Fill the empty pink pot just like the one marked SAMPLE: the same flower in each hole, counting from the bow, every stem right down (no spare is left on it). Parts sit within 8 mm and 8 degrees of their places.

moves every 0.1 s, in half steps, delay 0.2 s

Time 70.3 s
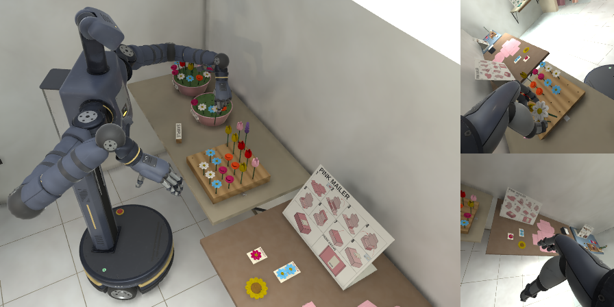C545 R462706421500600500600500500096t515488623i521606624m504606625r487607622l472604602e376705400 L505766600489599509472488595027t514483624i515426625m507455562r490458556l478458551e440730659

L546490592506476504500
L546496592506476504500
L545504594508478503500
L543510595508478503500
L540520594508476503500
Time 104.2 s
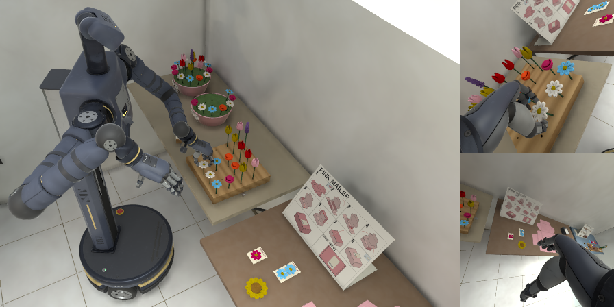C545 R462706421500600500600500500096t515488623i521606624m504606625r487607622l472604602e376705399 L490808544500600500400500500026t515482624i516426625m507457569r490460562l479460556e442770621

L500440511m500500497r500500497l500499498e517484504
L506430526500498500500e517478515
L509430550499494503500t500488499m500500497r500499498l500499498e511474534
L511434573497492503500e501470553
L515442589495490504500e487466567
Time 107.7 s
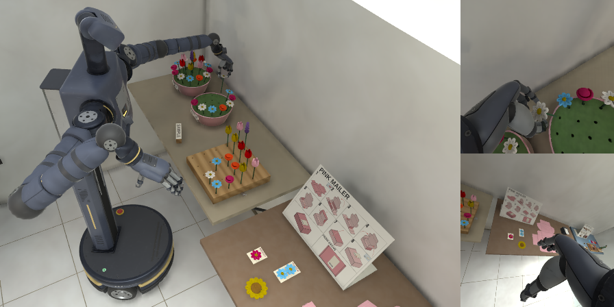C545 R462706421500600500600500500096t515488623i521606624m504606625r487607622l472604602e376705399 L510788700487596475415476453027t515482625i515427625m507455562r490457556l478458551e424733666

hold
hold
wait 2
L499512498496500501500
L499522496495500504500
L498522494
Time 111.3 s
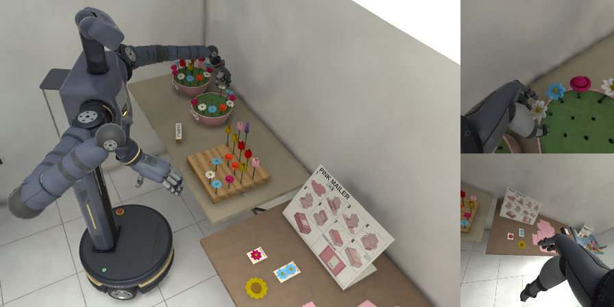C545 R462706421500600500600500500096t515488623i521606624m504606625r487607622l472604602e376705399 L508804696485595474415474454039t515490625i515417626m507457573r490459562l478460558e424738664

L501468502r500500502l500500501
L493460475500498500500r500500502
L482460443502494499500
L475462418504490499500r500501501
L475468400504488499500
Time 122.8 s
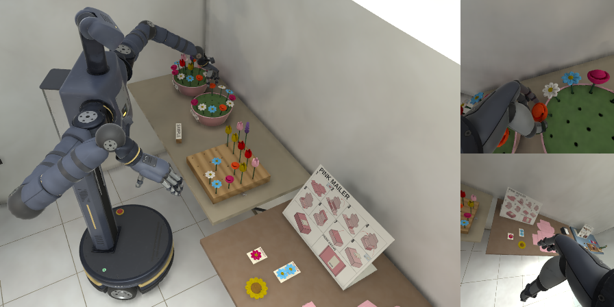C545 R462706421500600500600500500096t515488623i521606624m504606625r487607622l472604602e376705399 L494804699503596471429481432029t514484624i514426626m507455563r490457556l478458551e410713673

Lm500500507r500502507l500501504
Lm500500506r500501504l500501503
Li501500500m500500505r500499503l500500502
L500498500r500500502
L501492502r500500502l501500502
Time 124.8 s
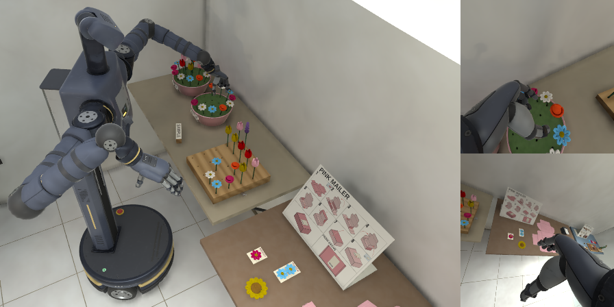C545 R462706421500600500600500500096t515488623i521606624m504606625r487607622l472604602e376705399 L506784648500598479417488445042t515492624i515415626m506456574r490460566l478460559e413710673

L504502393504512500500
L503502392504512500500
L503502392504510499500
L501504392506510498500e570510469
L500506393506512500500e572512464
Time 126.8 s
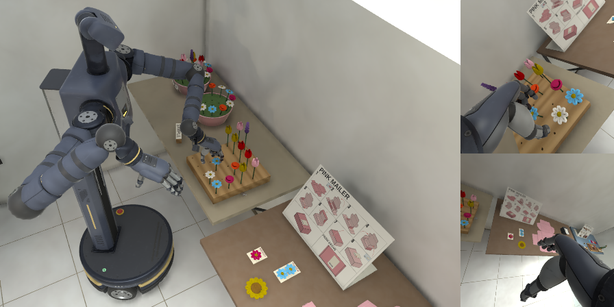C545 R462706420500600500600500500096t515488623i521606624m504606625r487607622l472604602e376705399 L498800533500600500402500482042t515492624i515415626m506456574r490460566l478460559e474732607

L498538494
L501520502
L501506502
hold
hold
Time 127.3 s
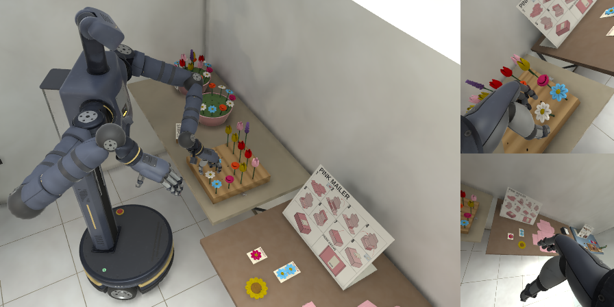C545 R462706421500600500600500500096t515488623i521606624m504606625r487607622l472604602e376704399 L498808530500600500402500482042t515492624i515415626m506456574r490460566l478460559e473738603

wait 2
L498514501t500496500i500503500
L498526501
L500520500t500496500
Lt500496500i500503500
Li500504500
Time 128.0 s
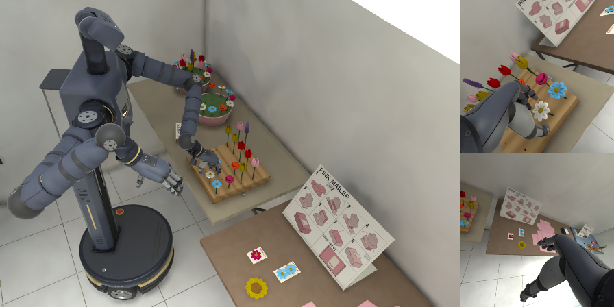C545 R462706421500600500600500500096t515488623i521606624m504606625r487607622l472604602e376705399 L498812530500600500402500482037t515489624i515417626m506456574r490460566l478460559e472740603

L498500501t500497500
Lt500496500i500505500
Lt500496500i500505500
Lt500496500i500506500
Lt500500499i500502499
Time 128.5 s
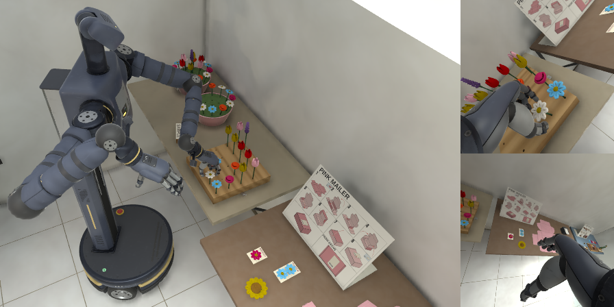C545 R462706421500600500600500500096t515488623i521606624m504606625r487607622l472604602e376705399 L498812530500600500402500482029t515484624i515423626m506456574r490460566l478460559e472740603

Lt500496500i500506499m500500499r500500499
Lt501491499i501510498m501500497r500500497l501500498
Lt501488498i501512498
Lm500500497r500500497l501499497e486528508
Lt501488498i501512498m500500497r500500497e467560515
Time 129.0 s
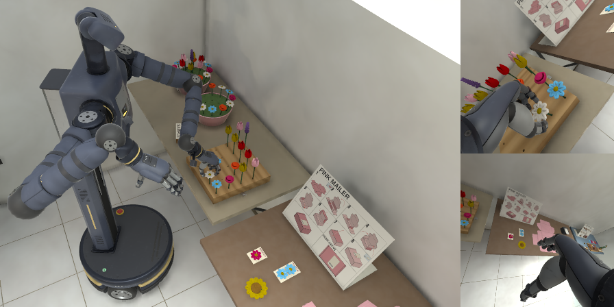C545 R462706421500600500600500500096t515488623i521606624m504606625r487607622l472604602e376705399 L498812530500600500402500482027t515483624i515426625m506456572r490460564l479460558e472740603

L500500500m500500497l500500498e458572514
Lm500500497r500500497l500500498e452572510
Le448570503
Lm500500497r500499497l500499498e445568497
Le443564492
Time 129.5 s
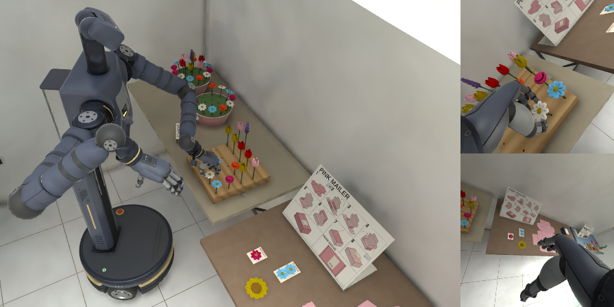C545 R462706421500600500600500500096t515488623i521606624m504606625r487607622l472604602e376705399 L498812530499600500402499482026t515482624i515426625m506456567r490460560l479460554e460758606

Lm500500497r500499498l500499498e439560485
Le436556479
Le437554475
Lt500488498m500499499r500499499l500500499e435550469
L500500500e432544462
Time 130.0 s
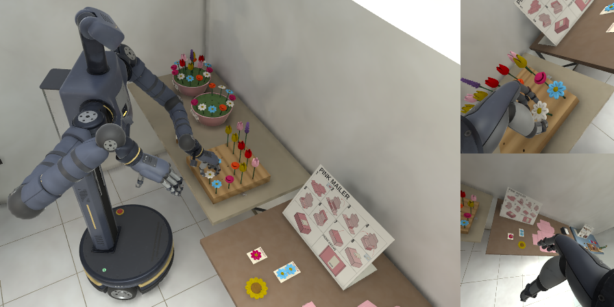C545 R462706421500600500600500500096t515488623i521606624m504606625r487607622l472604602e376705399 L498812530499600500402499482026t515482624i515426625m506456564r490459557l478458552e444775601

L500492500e452528469
L499478503r499499499e489506489
L501462502
L501454502
L501446502
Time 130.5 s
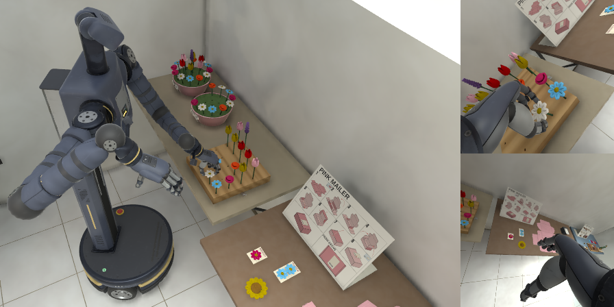C545 R462706420500600500600500500096t515488623i521606624m504606625r487607622l472604602e376705399 L498809530500600500402500482027t515482624i515426625m506455563r490458556l478458551e435780595

L502436506
L503428518499504498500
L506422538499506498500
L510424560499508496500e524482545
L510434577497508497500e524476572
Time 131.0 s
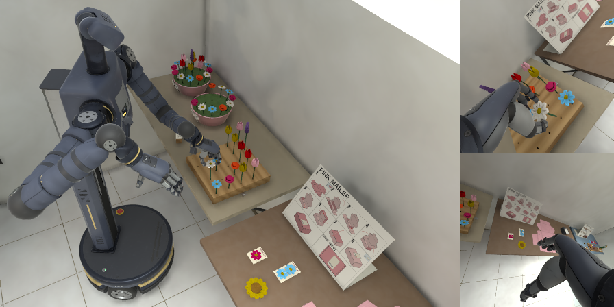C545 R462706420500600500600500500096t515488623i521606624m504606625r487607622l472604602e376705399 L498791533501600499401501484027t515482624i515426625m506455563r490457556l478458551e440777596

L511444590497508497500e521470593
L509454595497510497500e502474595
L506462599497510497500e483480590
L505470601497508497500e470482589
L503478602497508497500e460480590
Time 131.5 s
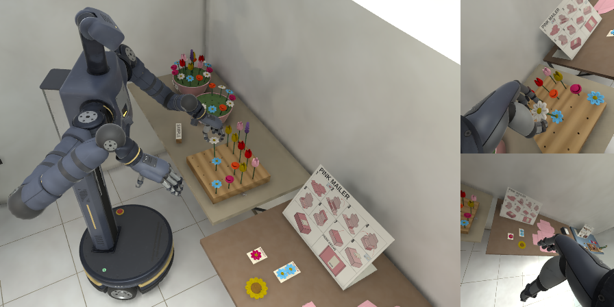C545 R462706421500600500600500500096t515488623i521606624m504606625r487607622l472604602e376705399 L501775556504600496400504493027t515482624i515426625m506455563r490457556l478458551e442771620

L501482603497508497500e450476592
L502484604497510497500
L500488605497510497500
L495492605497508497500
L493494605497508497500e419470563
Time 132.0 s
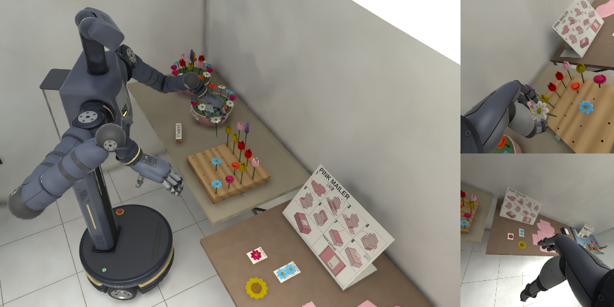C545 R462706421500600500600500500096t515488623i521606624m504606625r487607622l472604602e376705399 L501769585507599492400507501027t515482624i515426625m506455563r490457556l478458551e427763645

L493496605497508497500e418468553
L491498604497508497500e419460552
L489500605497508497500e421458545
L489502605497508497500e426468531
L487502606499508496500e436480516
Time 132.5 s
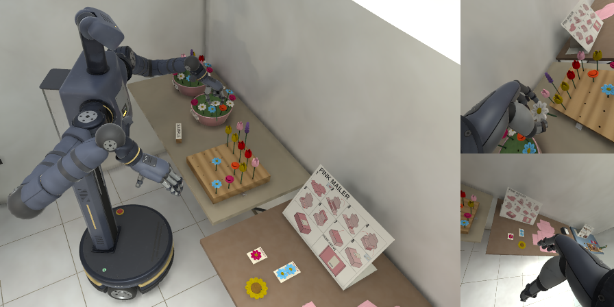C545 R462706421500600500600500500096t515488623i521606624m504606625r487607622l472604602e376705399 L499768614509599488401510509027t515482624i515426625m506455563r490457556l478458551e404753660

L484506605499508496500
L482508603497508497500
L482508603497510497500
L480510604499510496500
L477514603499508496500
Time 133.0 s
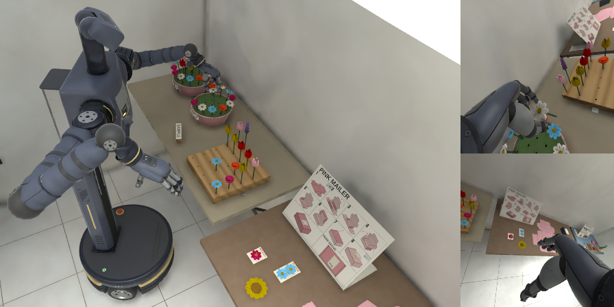C545 R462706420500600500600500500096t515488623i521606624m504606625r487607622l472604602e376705399 L495769643511598484402514517027t515482624i515426625m506455563r490457556l478458551e390750662

L474516600497508497500
L472514601497510497500
L472516601499510496500
L470518600499508498500
L466522596499508498500
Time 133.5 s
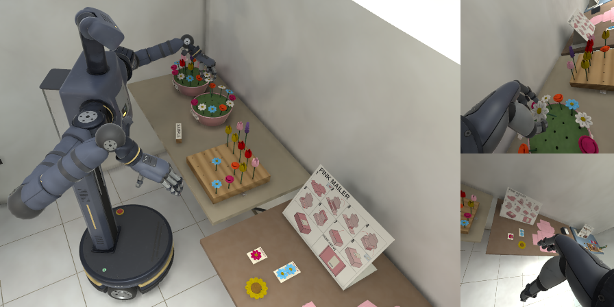C545 R462706421500600500600500500096t515488623i521606624m504606625r487607622l472604602e376705399 L488773671514597480405519525027t515482624i515426625m506455563r490457556l478458551e388750662

L466526595499510496500
L468532585499508498500
L475540563
L484542536
L495538510500500500500
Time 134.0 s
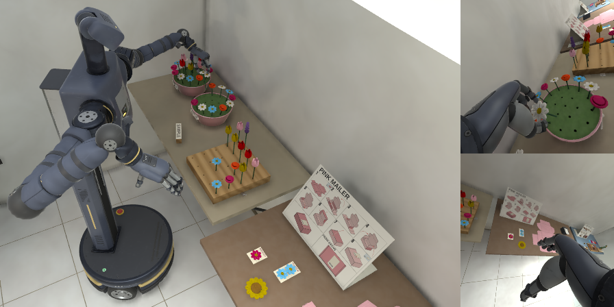C545 R462706421500600500600500500096t515488623i521606624m504606625r487607622l472604602e376705399 L479781696515596477408522532027t515482624i515426625m506455563r490457556l478458551e395746664

L501530497
L503514497
hold
hold
hold
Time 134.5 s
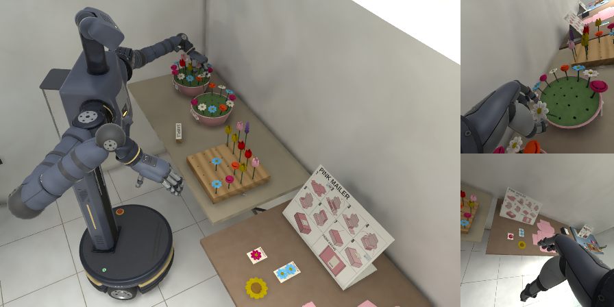C545 R462706421500600500600500500096t515488623i521606624m504606625r487607622l472604602e376705399 L478788699515596476408522532027t515482624i515426625m506455563r490457556l478458551e397748664

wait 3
L499512498499500503500
L500522496500502506500
L502522495
L503516497
L501512497
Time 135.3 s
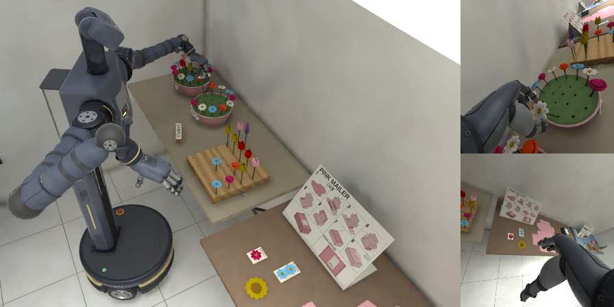C545 R462706421500600500600500500096t515488623i521606624m504606625r487607622l472604602e376705399 L478791698512596476407519533027t515482624i515426625m506455563r490457556l478458551e398748663

L501510497
L501512497
L503514497
L504520494
L505526492
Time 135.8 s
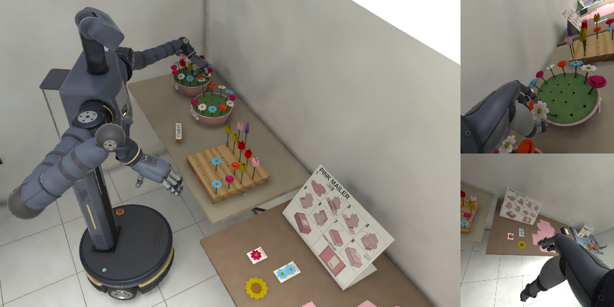C545 R462706421500600500600500500096t515488623i521606624m504606625r487607622l472604602e376705399 L478795697512596476407519533027t515482624i515426625m506455563r490457556l478458551e399750663

L505528492
L503528492
L502524495
L503518497
L501510497
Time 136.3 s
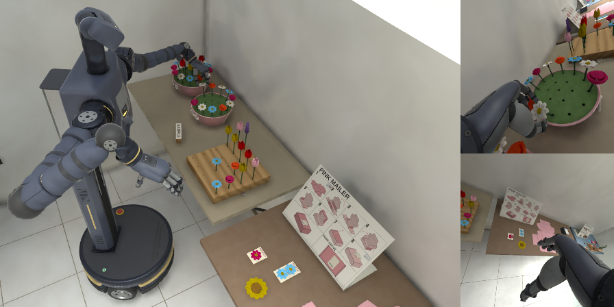C545 R462706421500600500600500500096t515488623i521606624m504606625r487607622l472604602e376705399 L479802695512596476407519533027t515482624i515426625m506455563r490457556l478458551e400753661

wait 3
Lt501491499i501509499
Lt500497500i500503500
Lt500501500i500499500
Lt500502500i500498500
Lt500503500i500497500
Lt500504500i500496500
Lt500507500i500492500m500501505r500500503l501502502
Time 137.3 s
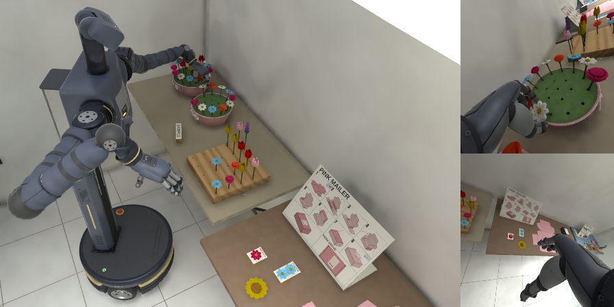C545 R462706421500600500600500500096t515488623i521606624m504606625r487607622l472604602e376705399 L480804695512596476407519533030t515484624i515423625m506455563r490457556l478458551e401753660

Lm500502507r500501504l501503503
Lm500502507r500502507l500501504
Lm500500506r500500504l500500503
Lm500499504r500499504l501500502
L501496502m500499503r500500502l501500502
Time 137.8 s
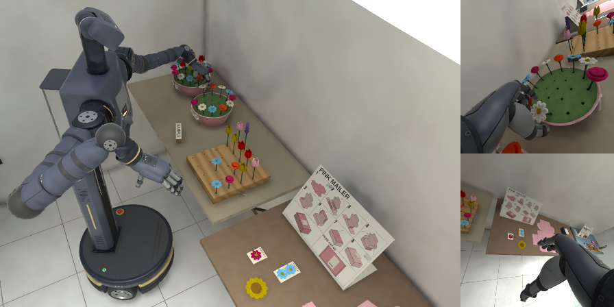C545 R462706421500600500600500500096t515488623i521606624m504606625r487607622l472604602e376705399 L480804695512596476407519533040t515491624i515415626m506458570r490459561l478461555e401753660

L499492503r500500502
L497480503r500501501l500500502
L496468500r500501501
L502462471r500501501l500500502e465496503
L508464437r500501501
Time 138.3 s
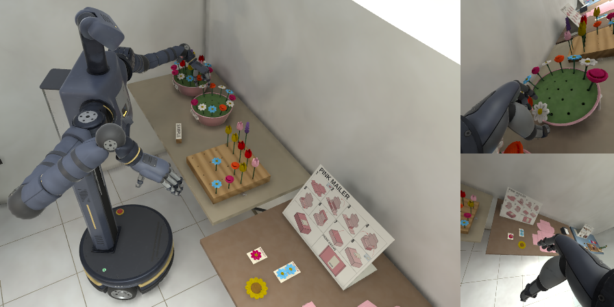C545 R462706421500600500600500500096t515488623i521606624m504606625r487607622l472604602e376705399 L479801696512596476407519533041t515492624i515415626m506456574r490459565l478461558e399752661

L511472412503500501500
L516478397505500502500
L519482392505500502500
L519486392505500502500
L519488392503500503500
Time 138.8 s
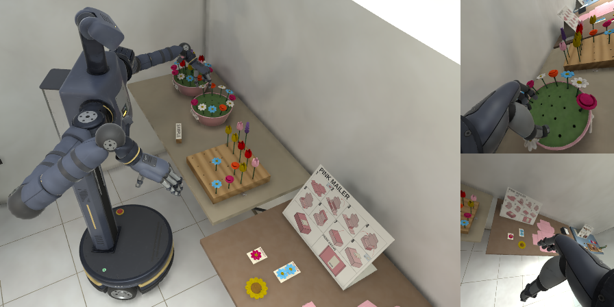C545 R462706421500600500600500500096t515488623i521606624m504606625r487607622l472604602e376705399 L482793675510597480407517533041t515492624i515415626m506456574r490460566l478461559e387756658

L519490392503500503500
L519492394505500502500
L519494392504500500500
L519494392503500501500
L519494392503500503500
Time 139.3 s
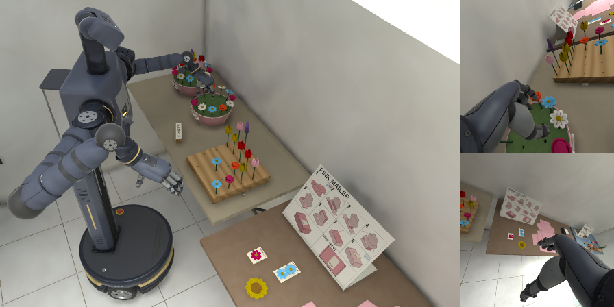C545 R462706421500600500600500500096t515488623i521606624m504606625r487607622l472604602e376705399 L488790645507599485407512534041t515492624i515415626m506456574r490460566l478461559e385758655

L519496392505500502500
L519498392505500502500
L519500392505500502500
L520502391505500502500
L520502391e563546448
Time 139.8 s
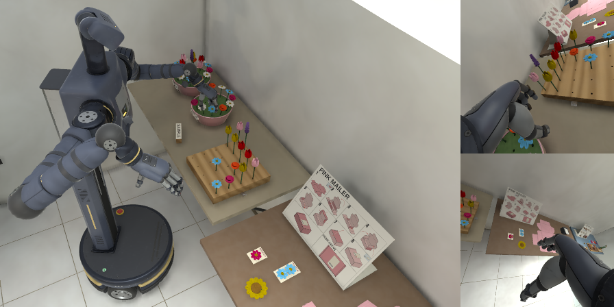C545 R462706421500600500600500500096t515488623i521606624m504606625r487607622l472604602e376705399 L493789615505599490406508534041t515492624i515415626m506456574r490460566l478461559e397764652

L519504394503500501500e564546437
L519506392505500502500e564540433
L519508392505500502500e564536426
L519514394505500502500
L517518395505500502500
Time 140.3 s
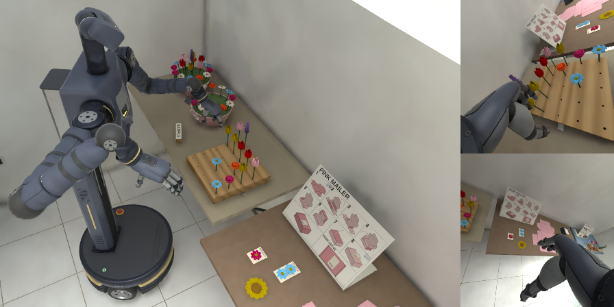C545 R462706421500600500600500500096t515488623i521606624m504606625r487607622l472604602e376705399 L499790584503600495406504534041t515492624i515415626m506456574r490460566l478461559e415775635

L518526397505500502500
L516534402505500502500
L512548425
L507556452
L502554478500500500500
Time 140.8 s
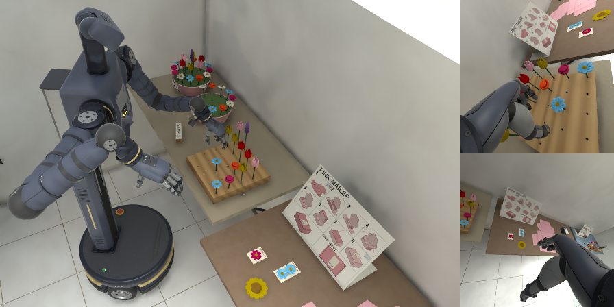C545 R462706420500600500600500500096t515488623i521606624m504606625r487607622l472604602e376705399 L504798556500600500406500534041t515492624i515415626m506456574r490460566l478461559e426781614

L500542496
L501522502
hold
hold
hold
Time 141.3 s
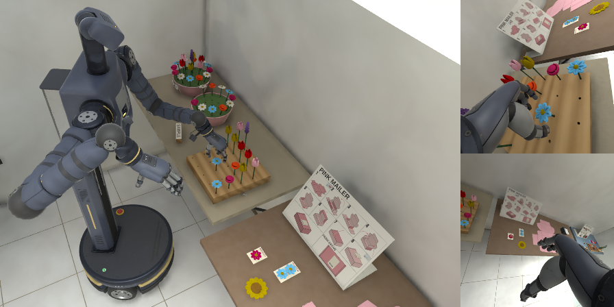C545 R462706421500600500600500500096t515488623i521606624m504606625r487607622l472604602e376705399 L505808552500600500406500534041t515492624i515415626m506456574r490460566l478461559e424782612

hold
hold
L498514501t500495500i500505500
L500528500
L500520500t500495500i500505500
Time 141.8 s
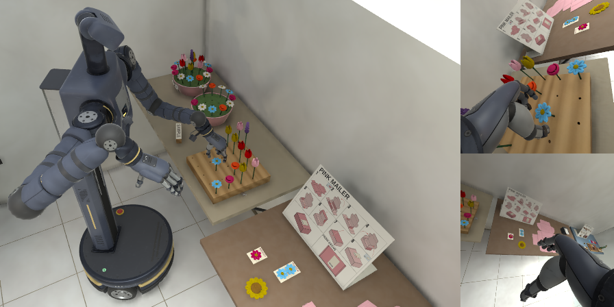C545 R462706421500600500600500500096t515488623i521606624m504606625r487607622l472604602e376705399 L505810552500600500406500534039t515491624i515416626m506456574r490460566l478461559e424783612

Lt500496500i500505500
Lt500497500i500505500
Lt500497500i500505500
Lt500496500i500505500
Lt501500500i500501500
